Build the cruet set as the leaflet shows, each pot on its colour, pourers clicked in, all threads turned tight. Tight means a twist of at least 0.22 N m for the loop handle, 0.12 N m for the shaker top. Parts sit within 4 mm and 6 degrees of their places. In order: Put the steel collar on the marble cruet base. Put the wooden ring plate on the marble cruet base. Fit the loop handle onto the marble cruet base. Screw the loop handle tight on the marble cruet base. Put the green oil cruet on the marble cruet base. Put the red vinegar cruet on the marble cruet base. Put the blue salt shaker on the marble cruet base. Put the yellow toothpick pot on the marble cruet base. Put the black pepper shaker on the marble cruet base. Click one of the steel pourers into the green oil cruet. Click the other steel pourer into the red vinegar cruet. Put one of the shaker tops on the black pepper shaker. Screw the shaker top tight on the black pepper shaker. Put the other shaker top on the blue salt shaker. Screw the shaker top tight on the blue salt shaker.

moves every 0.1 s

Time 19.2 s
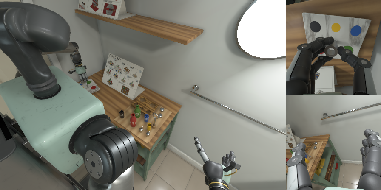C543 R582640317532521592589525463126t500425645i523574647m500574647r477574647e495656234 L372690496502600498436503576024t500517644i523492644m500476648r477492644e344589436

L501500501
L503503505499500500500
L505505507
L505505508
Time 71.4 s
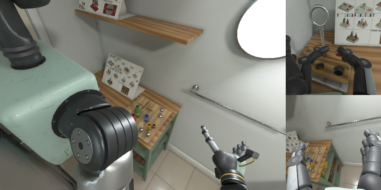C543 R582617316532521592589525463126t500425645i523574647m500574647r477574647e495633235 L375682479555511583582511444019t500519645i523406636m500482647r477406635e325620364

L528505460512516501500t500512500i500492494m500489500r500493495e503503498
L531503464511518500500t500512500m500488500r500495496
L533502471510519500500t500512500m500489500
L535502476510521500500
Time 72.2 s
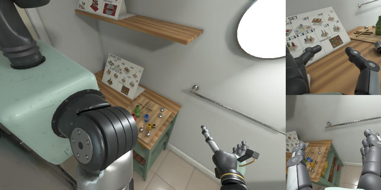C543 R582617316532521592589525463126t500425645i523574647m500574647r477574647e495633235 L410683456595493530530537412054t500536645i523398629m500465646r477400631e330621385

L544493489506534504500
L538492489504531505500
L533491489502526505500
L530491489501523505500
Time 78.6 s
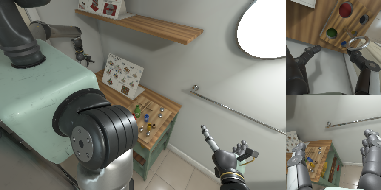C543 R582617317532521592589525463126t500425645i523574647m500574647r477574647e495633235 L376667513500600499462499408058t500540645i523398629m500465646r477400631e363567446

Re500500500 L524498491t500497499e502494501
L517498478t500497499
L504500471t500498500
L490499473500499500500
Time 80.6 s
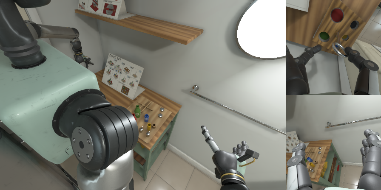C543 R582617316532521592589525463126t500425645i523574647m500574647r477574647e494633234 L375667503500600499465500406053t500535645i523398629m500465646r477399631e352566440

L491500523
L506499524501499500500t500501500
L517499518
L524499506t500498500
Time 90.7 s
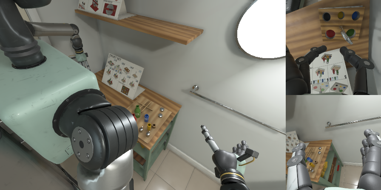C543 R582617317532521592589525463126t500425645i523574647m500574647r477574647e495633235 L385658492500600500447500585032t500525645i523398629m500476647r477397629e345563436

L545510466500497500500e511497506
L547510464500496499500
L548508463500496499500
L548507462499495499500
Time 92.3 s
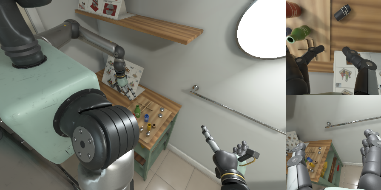C543 R583617317532521592589525463126t500425645i523574647m500574647r477574647e494633235 L472670433502600498421502562040t500530645i523398629m500472647r477397629e407566450

L546505462500495499500
L543505465500496499500
L539506468500497499500e544507481
L529506477
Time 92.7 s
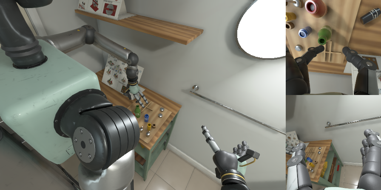C543 R583617316532521592589525463126t500425645i523574647m500574647r477574647e494633234 L492673418502600498417503556040t500530645i523398629m500472647r477397629e428570444

L517505485
L507502493
hold
hold
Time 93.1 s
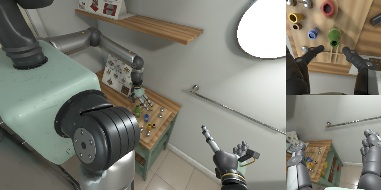C543 R583617316532521592589525463126t500425645i523574647m500574647r477574647e494633234 L497674415503600498417503556040t500530645i523398629m500472647r477397629e434571441

hold
hold
hold
hold
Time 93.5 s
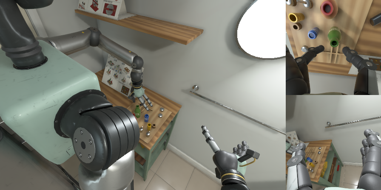C543 R583617316532521592589525463126t500425645i523574647m500574647r477574647e494633234 L497674415503600498417503556040t500530645i523398629m500472647r477397629e434571441

L498500501
hold
hold
hold
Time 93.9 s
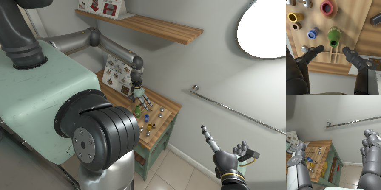C543 R583617317532521592589525463126t500425645i523574647m500574647r477574647e494633234 L497674415503600498417503556040t500530645i523398629m500472647r477397629e434571442

L499509502
L499519504499499500500
L499523503
L499520501t500498500m500502500
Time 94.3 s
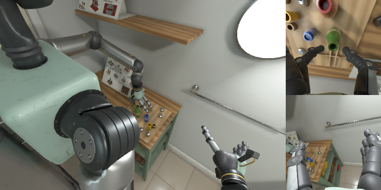C543 R583617317532521592589525463126t500425645i523574647m500574647r477574647e494633234 L497682416502600498417503555040t500530645i523398629m500472647r477397629e434576441

L499516500t500499500
L499512499t500495499i500501501m500507498r500502502
L499506499t500499500i500500499m500501500r500500501
L499502499t500498500m500502500
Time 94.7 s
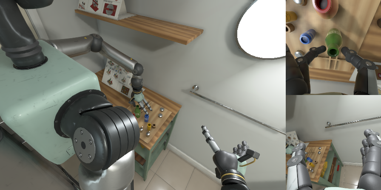C543 R583617316532521592589525463126t500425645i523574647m500574647r477574647e494633234 L497686416503600498417503555034t500527645i523399631m500476646r477397629e435579440

Lt500494499i500501501m500508499r500503502
Lt500498500i500498498m500502500r500501500
Lt500495500m500504500r500498498
Lt500493501m500503501
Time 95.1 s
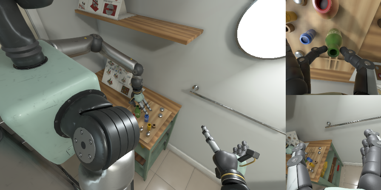C543 R583617317532521592589525463126t500425645i523574647m500574647r477574647e494633234 L498687416503600498417504555027t500524644i523401632m500479646r477402633e435579440

Lt500491501i500497497m500503501
Lt500496500m500504500
Lm500504499
Lt500495497i500499499m500512495r500500499
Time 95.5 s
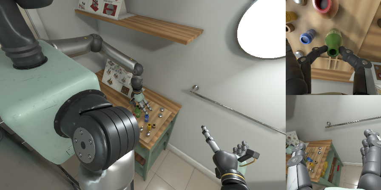C543 R583617316532521592589525463126t500425645i523574647m500574647r477574647e494633234 L497687416503600498417504555022t500520645i523401632m500481647r477400632e435579440

Lt500490495i500502502m500518492r500503502
Lt500488495i500505504m500519492r500506505
Lt500488495i500506505r500505504
Lt500488496i500506504r500504503
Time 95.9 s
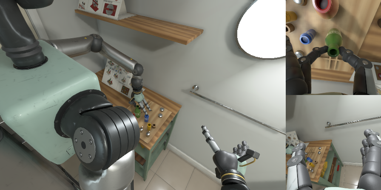C543 R583617317532521592589525463126t500425645i523574647m500574647r477574647e494633234 L498687416503600498417504555019t500519644i523406637m500482646r477407637e435579440

Lt500492497i500505504m500512496r500503502
Lt500495499m500507498r500503502
L499497500
L498491501m500508498
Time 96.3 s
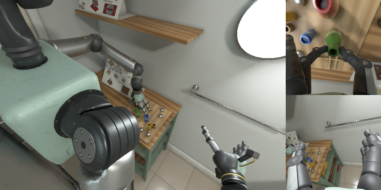C543 R583617317532521592589525463126t500425645i523574647m500574647r477574647e494633234 L498686416503600498417504555021t500520645i523411640m500482646r477411640e435579440

L496484503r500501501
L488480511e488484509
L478480521t500494498m500510497
L467483533500497500500t500493497m500512496r500500499
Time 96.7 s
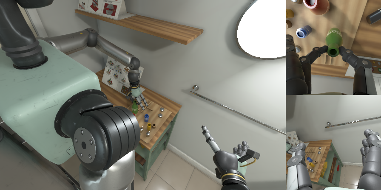C543 R583617316532521592589525463126t500425645i523574647m500574647r477574647e494633234 L491678422503600498417504555020t500520645i523411640m500482646r477411640e429573444

L459487541500494500500t500491497i500501500m500513495
L455490545500493500500t500490496m500515494r500499499e452491517
Re502500500 L455492545500491500500t500489496i500502501m500517493e451490514
L455493545500490500500t500488496i500505503m500518493r500497498e451490510
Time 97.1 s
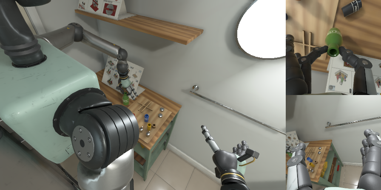C543 R582617317532521592589525463126t500425645i523574647m500574647r477574647e494633235 L471675441503600498410504544019t500519645i523412640m500482646r477415642e407569450

L454493545500489500500i500506503
L455492545500489500500m500519493
L454494545500488501500
L455494545500487500500i500504502
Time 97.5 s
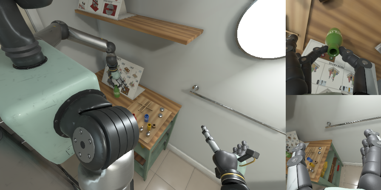C543 R582617317532521592589525463126t500425645i523574647m500574647r477574647e494633234 L451672460503600499404504528019t500519645i523418643m500483646r477415643e386567451

L455493545500487500500e464494497
L455493545500487500500e468494497
L455494545500487500500e473496495
L455494544500487501500
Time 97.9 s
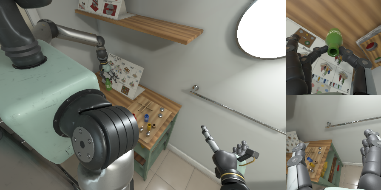C543 R582617317532521592589525463126t500425645i523574647m500574647r477574647e494633234 L430670479504600499400504508019t500519645i523421645m500483646r477415642e371565448

L455494544500487501500
L456494544500487500500
L455494544501488500500
L456494543501489500500
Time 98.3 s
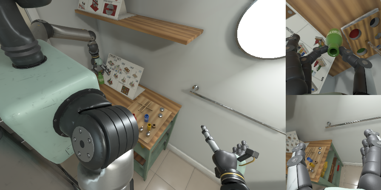C543 R582617317532521592589525463126t500425645i523574647m500574647r477574647e494633234 L410668498504600500401504490019t500519645i523421645m500483646r477415642e364566446

L454495543500489500500
L454496541500489500500e510502504
L453499536501490500500e512501504
Re501500500 L452503526501492501500e506506502
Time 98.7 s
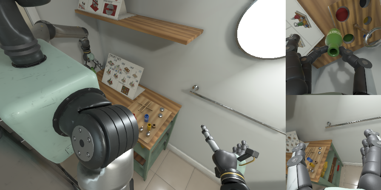C543 R582616317532521592589525463126t500425645i523574647m500574647r477574647e494633235 L389667514504600500403504475019t500519645i523421645m500483646r477415642e367567447

L453509513501494501500e498509500
L463511503
L476508498
L488505496
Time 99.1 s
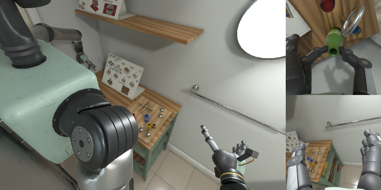C543 R582616317532521592590525463126t500425645i523574647m500574647r477574647e494633234 L374672515503600501404503471019t500519645i523421645m500483646r477415642e365570446

L497500498
hold
hold
L500498498500499500500
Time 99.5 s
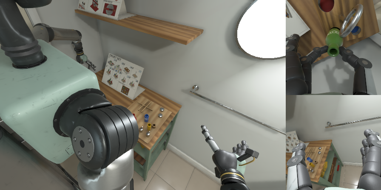C543 R582617317532521592589525463126t500425645i523574647m500574647r477574647e494633234 L374673515503600501404503471019t500519645i523421645m500483646r477415642e364570446

L499498498
L498499499
L498501499500500499500
L498503499499500498500
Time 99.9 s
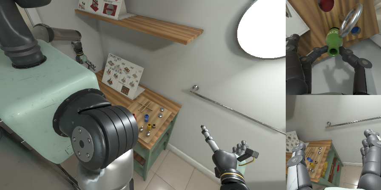C543 R582617317532521592589525463126t500425645i523574647m500574647r477574647e494633234 L374673515504600500405504470019t500519645i523421645m500483646r477415642e364571446

L497504499
L499504499
L500503498
L501504498
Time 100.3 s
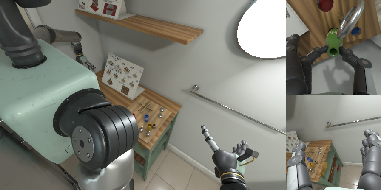C543 R582617317532521592589525463126t500425645i523574647m500574647r477574647e494633234 L373676515505600500405505470019t500519645i523421645m500483646r477414642e366572446

L500504498
L500504499
L500504499
L500504499
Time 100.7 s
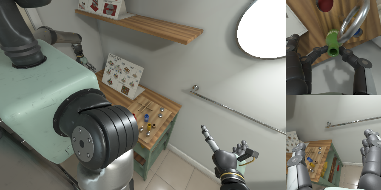C543 R582617317532521592589525463126t500425645i523574647m500574647r477574647e494633234 L373679515505600500405505470019t500519645i523421645m500483646r477414642e367574447

L500503499
L500503498
L500504498
L500504498
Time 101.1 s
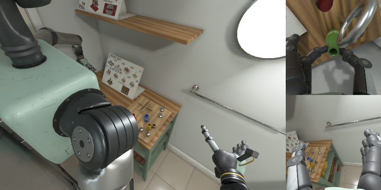C543 R582617317532521592589525463126t500425645i523574647m500574647r477574647e494633234 L373681515505600500405505470019t500519645i523421645m500483646r477414642e368575447

L500504499
L500504499
L500503499t500494498m500509497r500498499
Lt500501500m500501500r500499500
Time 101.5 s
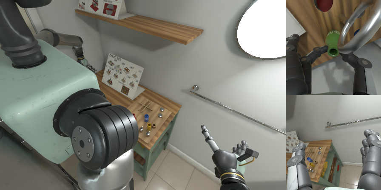C543 R582617317532521592589525463126t500425645i523574647m500574647r477574647e494633234 L373683515505600500405505470019t500520645i523421645m500482646r477414642e369577447

Lm500499500
Lt500501500r500501500
Lt500501500m500500499
Lt500501500i500498499m500499500r500498499
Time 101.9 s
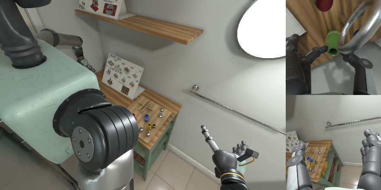C543 R582617317532521592589525463126t500425645i523574647m500574647r477574647e494633234 L373683515505600500405505470023t500521645i523421645m500481647r477418644e369577447

Lt500505500i500497499m500495500r500495497
Lt500506500i500487493m500493500r500487492
Lt500504500i500484490m500495500r500491494
Li500484489m500498500r500488491
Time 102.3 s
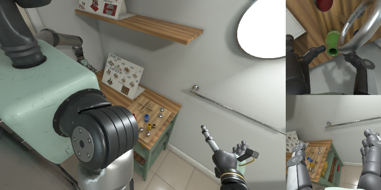C543 R582617317532521592589525463126t500425645i523574647m500574647r477574647e494633234 L373683515505600500405505470034t500526645i523409638m500475647r477410639e369577447

Lt500501500i500488491r500492494
Li500492493
Li500495496r500495496
Lr500496497
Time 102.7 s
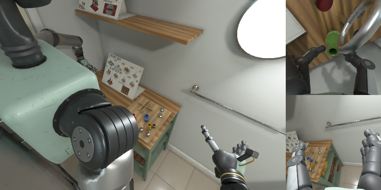C543 R582617317532521592589525463126t500425645i523574647m500574647r477574647e494633234 L373683515505600500405505470034t500527645i523398630m500475647r477404635e369577447

Lr500496497
Lr500496497
Lr500496496
Lr500496496
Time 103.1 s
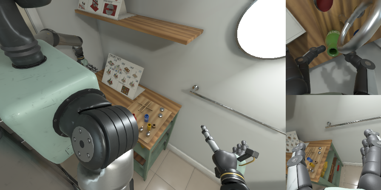C543 R582617317532521592589525463126t500425645i523574647m500574647r477574647e494633234 L373683515505600500405505470034t500527645i523398630m500475647r477400631e369577447

L500499498i500500499r500497497
L501498498
L501498498i500499499
Li500496496
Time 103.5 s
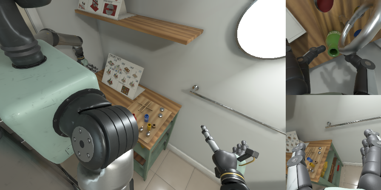C543 R582617317532521592589525463126t500425645i523574647m500574647r477574647e494633234 L374683515505600500405505470034t500527645i523400632m500475647r477398629e369577447

Li500496496
hold
L500497499i500496497
L500490498
L501481498i500497497
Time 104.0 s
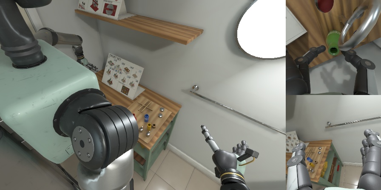C543 R582617317532521592589525463126t500425645i523574647m500574647r477574647e494633234 L374680515505600500405505470034t500527645i523397629m500475647r477398629e368576447

L507473500i500499499
L516467500t500502500m500498500
L528466497498499500500t500504500m500496500
L537470491496497500500
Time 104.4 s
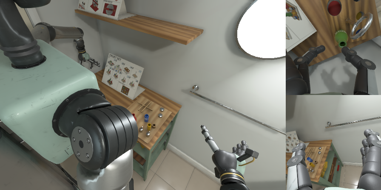C543 R582617317532521592589525463126t500425645i523574647m500574647r477574647e494633234 L383667515506600498405505469038t500529645i523397629m500473647r477398629e367569447

L542479479495494499500t500502500m500498500e504487501
L542488466493491498500e495490498
L539496456492490497500
L537501452491489496500
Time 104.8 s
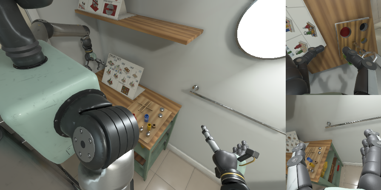C543 R582617317532521592589525463126t500425645i523574647m500574647r477574647e494633234 L402663501510599490410504456041t500530645i523397629m500472647r477398629e365565446

L535505451490488496500
L536507451490487495500
L535508450490487494500
L534507449489486493500e487505496
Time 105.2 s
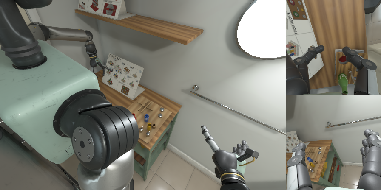C543 R582617317532521592589525463126t500425645i523574647m500574647r477574647e495633234 L418666480520596479421504439041t500530645i523397629m500472647r477398629e359569444

L534507449489485492500
L534508448490485491500
L533508448490485491500
L533507448491485490500
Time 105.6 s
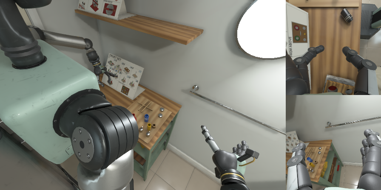C543 R582617317532521592589525463126t500425645i523574647m500574647r477574647e494633234 L435669458537589472437502423041t500530645i523397629m500472647r477398629e353572441

L533507449492486489500
L533508449492486489500
L533508448492486489500
L533508446493486489500e497510497
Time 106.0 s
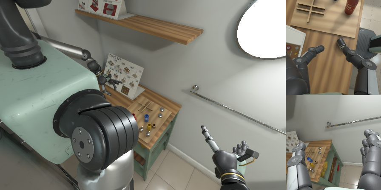C543 R582617317532521592589525463126t500425645i523574647m500574647r477574647e494633234 L451672437556578473455502411041t500530645i523397629m500472647r477398629e348576438

L533508446495486489500
L532508447496487489500
L531509445496489490500
L531510445497490491500
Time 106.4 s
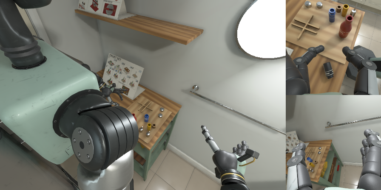C543 R582617317532521592589525463126t500425645i523574647m500574647r477574647e495633234 L467675415570568480471501404041t500530645i523397629m500472647r477398629e351584438

L530510449498491493500e525531503
L527510454499493494500e529531502
L521508465
L514506477
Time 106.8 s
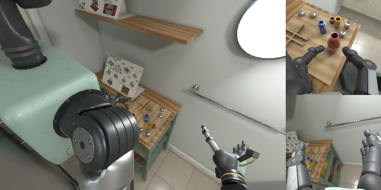C543 R583617317532521592589525463126t500425645i523574647m500574647r477574647e495633234 L478679398576563485479502402041t500530645i523397629m500472647r477398629e362596439

L507503489
hold
hold
hold
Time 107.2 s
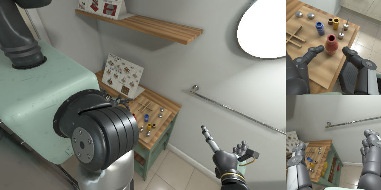C543 R582617317532521592589525463126t500425645i523574647m500574647r477574647e495633234 L480679397576563485479502402041t500530645i523397629m500472647r477398629e364599439

hold
hold
hold
L498500500
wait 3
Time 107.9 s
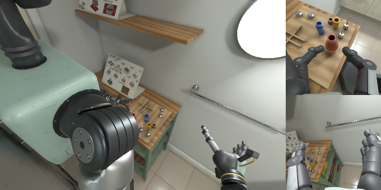C543 R582617317532521592589525463126t500425645i523574647m500574647r477574647e495633234 L479679397576563485479502402041t500530645i523397629m500472647r477398629e364598439

L508505500499499500500
L517510501
L519512500
L515511498500500499500t500498500m500502500
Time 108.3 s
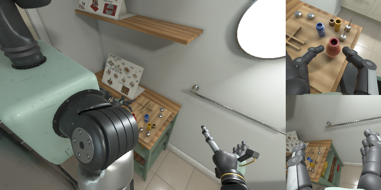C543 R583617317532521592589525463126t500425645i523574647m500574647r477574647e495633234 L485683397576563485480501402041t500530645i523397629m500472647r477398629e370602440

L511509496
L508507496t500495499i500502502m500507499r500502502
L504503498t500498500i500501500m500501500r500499500
Lt500497499i500501501m500504499
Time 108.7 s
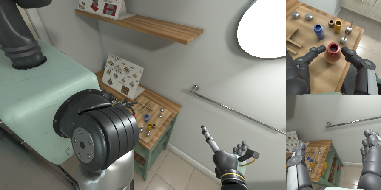C543 R583617317532521592589525463126t500425645i523574647m500574647r477574647e494633234 L489686396577562485480501402034t500527645i523398630m500476646r477398630e374606439

Lt500499500i500499499m500500501
Lt500499500i500499499m500501500
Lt500496500m500504500
Lt500492500m500508500
Lt500490500m500510500
